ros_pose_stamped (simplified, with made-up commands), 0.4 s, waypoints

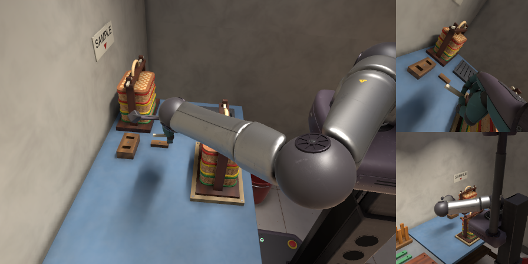R 532 -78 165, 2 -11 -99, 18 -98 12, 0, tips 18 38 105, 19 55 108, 7 44 64, -9 41 58, -20 38 54. Base. Camera 398 548 717, 6 -77 -63, -99 -13 6
pose: {position: {x: 0.5319, y: -0.0781, z: 0.1650}, orientation: {x: 0.994, y: 0.089, z: 0.006, w: 0.058}}
gripper: {position: 0.0000}
thumb: {thumb_x: 0.0182, thumb_y: 0.0375, thumb_z: 0.1050}
index: {index_x: 0.0188, index_y: 0.0553, index_z: 0.1079}
middle: {middle_x: 0.0066, middle_y: 0.0436, middle_z: 0.0644}
ring: {ring_x: -0.0093, ring_y: 0.0409, ring_z: 0.0577}
little: {little_x: -0.0203, little_y: 0.0381, little_z: 0.0541}
base: {forward: 0.0000, left: 0.0000, turn_left: 0.000}

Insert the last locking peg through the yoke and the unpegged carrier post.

pose: {position: {x: 0.4879, y: -0.0245, z: 0.2030}, orientation: {x: 0.983, y: -0.166, z: -0.014, w: 0.080}}
thumb: {thumb_x: 0.0196, thumb_y: 0.0493, thumb_z: 0.0980}
index: {index_x: 0.0217, index_y: 0.0416, index_z: 0.0992}
middle: {middle_x: 0.0066, middle_y: 0.0436, middle_z: 0.0650}
ring: {ring_x: -0.0095, ring_y: 0.0410, ring_z: 0.0572}
little: {little_x: -0.0192, little_y: 0.0377, little_z: 0.0545}
